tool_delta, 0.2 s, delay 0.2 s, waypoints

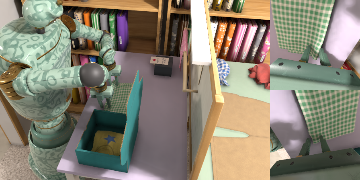R -157 915 905, 11 99 -3, 98 -12 -16, 32. L -124 917 1094, 12 99 -2, -98 12 16, 30. Base. Camera 944, 0 66 75, 100 0 0

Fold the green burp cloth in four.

R500483497512500500501 L500517496489500500502 B499499500
